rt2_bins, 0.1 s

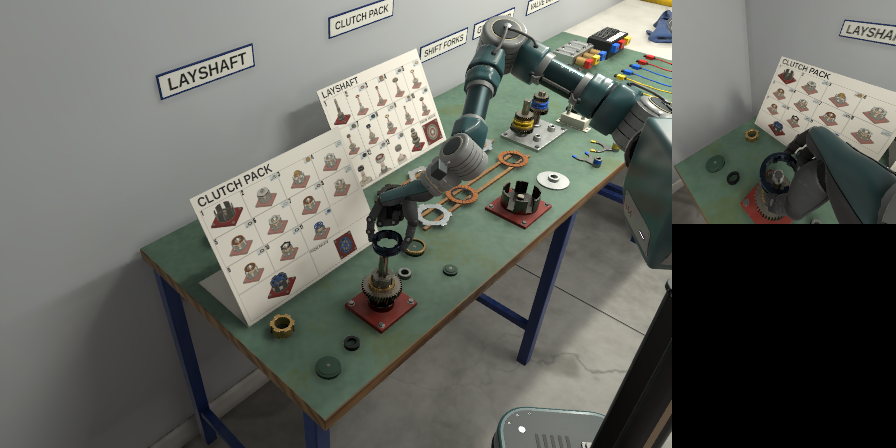R 561 3 191, 17 44 -88, 94 -35 0, 35, tips 16 12 124, 15 80 125, 6 45 63, -10 43 56, -22 42 51. Base. Camera 574 883 930, 8 -78 -62, -100 -10 -1

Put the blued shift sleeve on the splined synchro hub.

0 130 129 123 128 128 128 203 128 128 128 128 128 128 128 128 128 128 128 128 128 128 128 128 128 128
